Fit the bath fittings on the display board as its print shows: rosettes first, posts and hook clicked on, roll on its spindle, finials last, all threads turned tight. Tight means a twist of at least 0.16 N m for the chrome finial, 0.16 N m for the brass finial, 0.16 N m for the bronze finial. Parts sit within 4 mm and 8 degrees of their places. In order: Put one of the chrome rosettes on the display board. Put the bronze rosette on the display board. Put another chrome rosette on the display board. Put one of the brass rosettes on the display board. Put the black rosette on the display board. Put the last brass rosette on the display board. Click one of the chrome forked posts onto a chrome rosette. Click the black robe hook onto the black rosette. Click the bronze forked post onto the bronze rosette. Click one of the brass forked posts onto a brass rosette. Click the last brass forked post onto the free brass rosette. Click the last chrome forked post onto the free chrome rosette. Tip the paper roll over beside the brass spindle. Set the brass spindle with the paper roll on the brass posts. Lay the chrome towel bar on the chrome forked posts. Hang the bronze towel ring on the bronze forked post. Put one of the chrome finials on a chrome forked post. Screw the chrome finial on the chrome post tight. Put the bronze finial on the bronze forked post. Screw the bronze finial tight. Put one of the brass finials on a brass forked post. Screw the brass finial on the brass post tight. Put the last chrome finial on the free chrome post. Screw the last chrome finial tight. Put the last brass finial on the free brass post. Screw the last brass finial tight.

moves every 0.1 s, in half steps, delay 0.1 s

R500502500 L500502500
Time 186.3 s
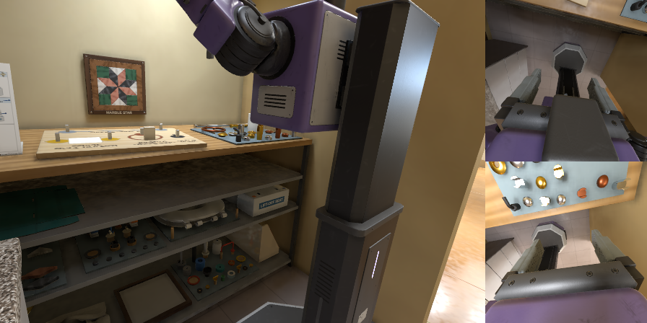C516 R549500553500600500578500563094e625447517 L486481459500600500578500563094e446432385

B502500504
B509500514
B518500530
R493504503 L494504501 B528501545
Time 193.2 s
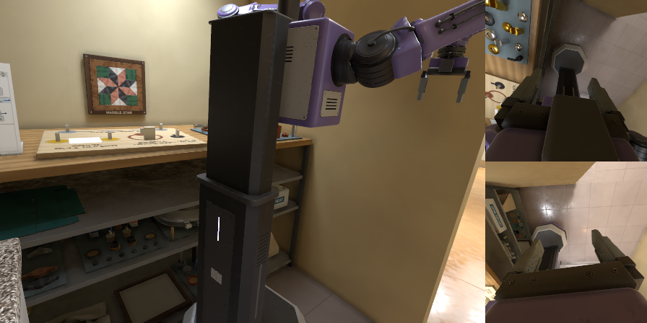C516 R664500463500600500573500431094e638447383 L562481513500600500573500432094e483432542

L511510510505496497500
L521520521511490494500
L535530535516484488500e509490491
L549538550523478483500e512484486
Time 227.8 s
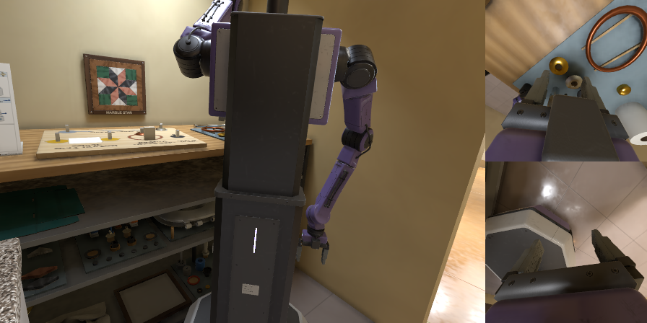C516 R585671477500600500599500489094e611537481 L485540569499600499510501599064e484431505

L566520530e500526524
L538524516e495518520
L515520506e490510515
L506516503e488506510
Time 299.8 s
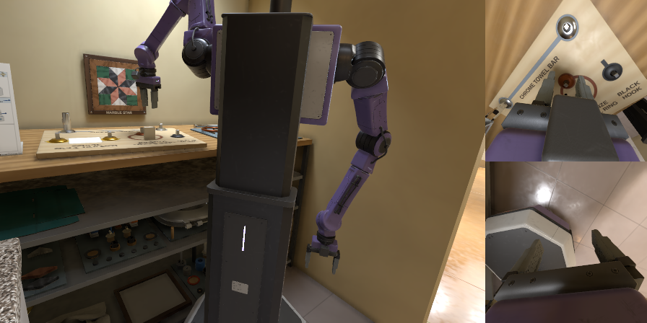C516 R592671465500600500596500472094e618537465 L405527536500599517588509452042e461416501

L619502531507578495500e550492487
L619502529505578495500e550494487
L619502528505578493500e546496487
L620500526503578492500e539496485
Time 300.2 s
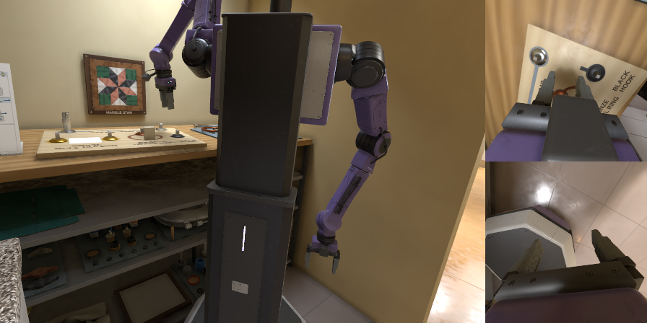C516 R592671465500600500596500472094e618537464 L424527541509598518560509420042e469415500

L620500522503578492500e529494482
L618500519501578492500e521492479
L619500513499578492500e519494481
L618502509499578492500e518496484
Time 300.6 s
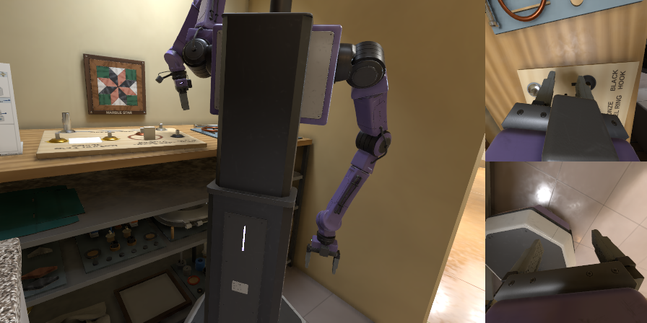C516 R592671465500600500596500472094e618537464 L443527544520597512522508403042e474414497

L618500505497576492500e518496484
L617500499497576492500e520498487
L616500493495578493500e522500487
L615500486495578493500e526500488
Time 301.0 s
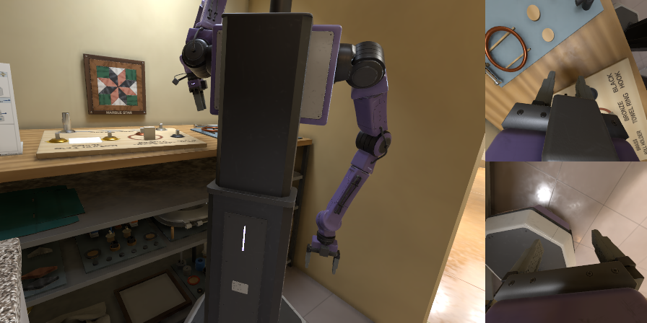C516 R592671465500600500596500472094e618537465 L459527545526597502485506401042e477414495

L616500479495578495500e524498485
L615500472494578497500e519496483
L616500466494576497500e519498483
L614500464494578499500e525500483
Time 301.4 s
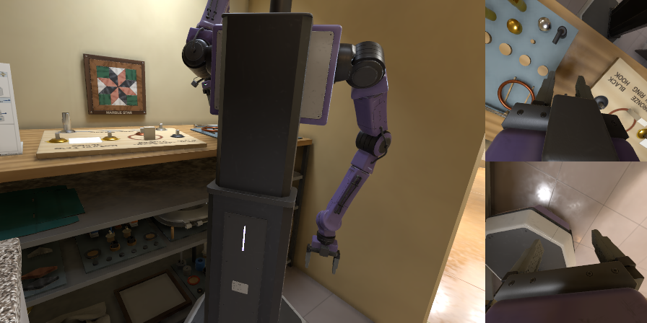C516 R592671465500600500596500472094e618537464 L480527541525596486441503419042e482414492

L608504463492576499500e519502493
L602510466494576501500e512504504
L587526472494566501500e501510522
L567548482496546499500e494516542
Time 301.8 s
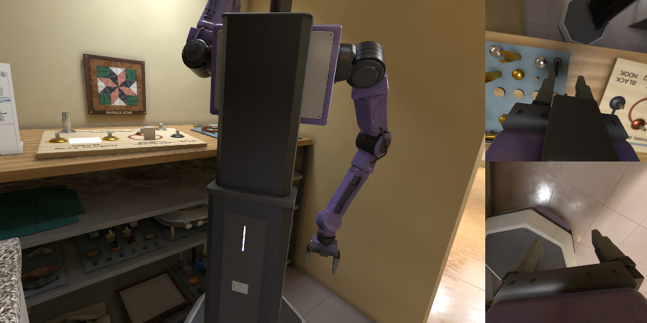C516 R592671465500600500596500472094e618537464 L494528535517595475416501446042e485414491

L544560488498526500500e497520550
L523558495e499520546
L510546497e501516533
L502530498500500498500e501510520
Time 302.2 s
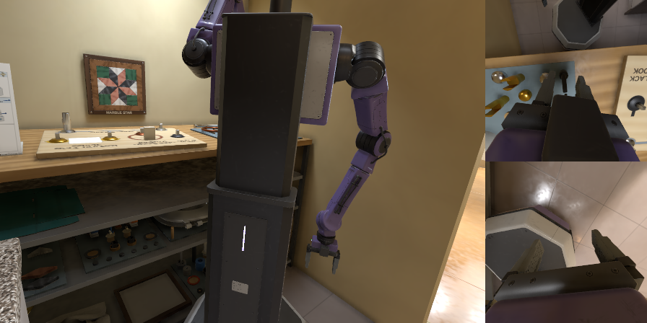C516 R592671465500600500596500472094e618537465 L501537533512595471408500460042e485418500

L502518498
L500508500
hold
hold
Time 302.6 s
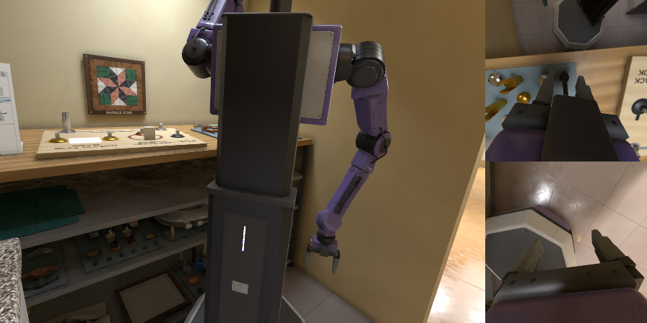C516 R592671465500600500596500472094e618537464 L502539533513595472408500460042e485419501

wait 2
L500526500
L500550498
L500574498
L502584500
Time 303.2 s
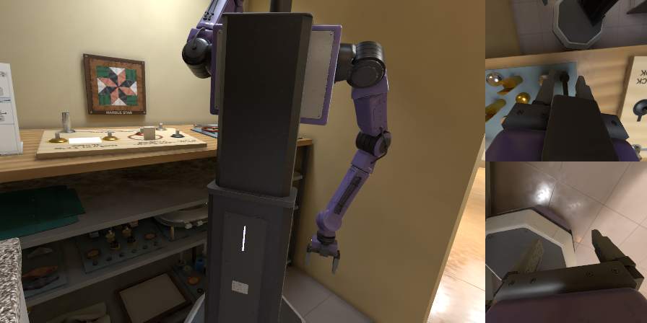C516 R592671465500600500596500472094e618537464 L502542533513595472408500460042e486420503

L502582500e514546555
L500572500502502500500
L498550500
L500528500
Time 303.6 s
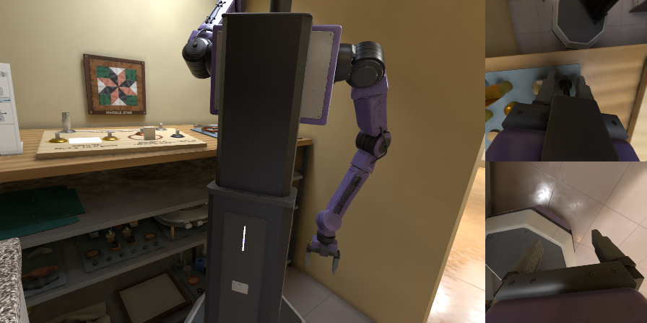C516 R592671465500600500596500472094e618537465 L502555533513595471408500460042e488428514

L500512500
L500504500500500500460
L500502500500498500460
L500502500500498500463
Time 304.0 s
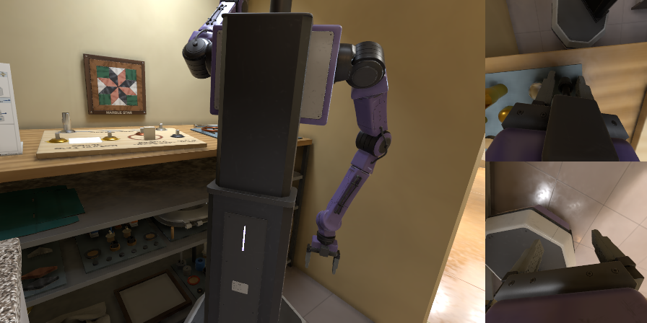C516 R592671465500600500596500472094e618537464 L502557533512595472408500461037e488429515

hold
L500498500
L500478500
L500454500
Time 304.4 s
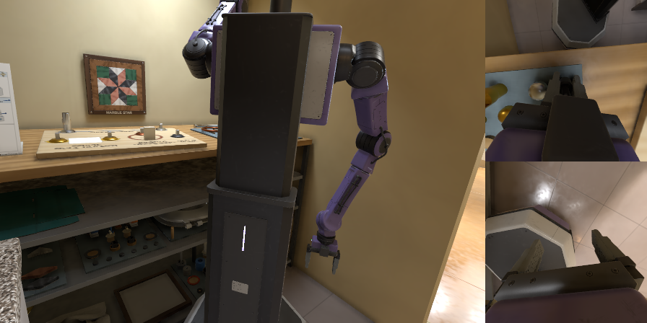C516 R592671465500600500596500472094e618537464 L502557533513595472408500460025e488429514

L500438500
L500438498
L498456498
hold
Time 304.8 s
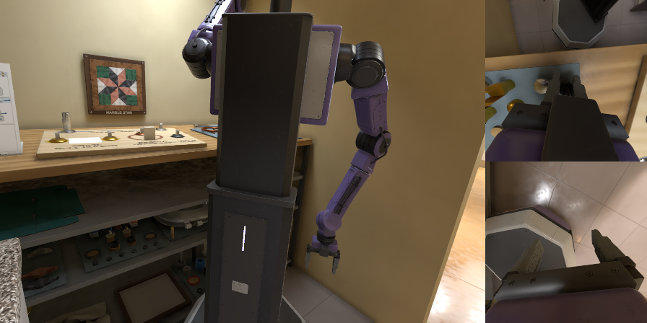C516 R592671465500600500596500472094e618537465 L502548533513595472408501460025e486423507

hold
hold
hold
hold
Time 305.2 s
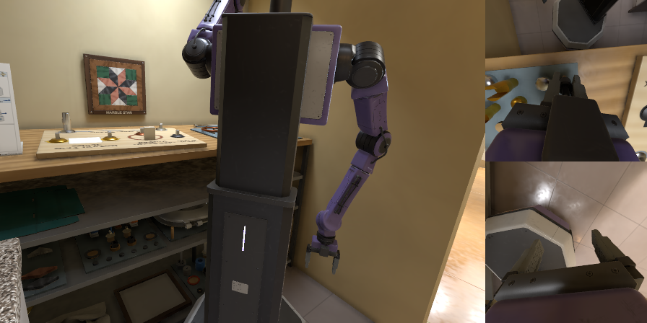C516 R592671465500600500596500472094e618537465 L502546533513595472408500460025e486422507

L476494511e496498497
L450486521
L418476533
L398472536
L382468531e450486497
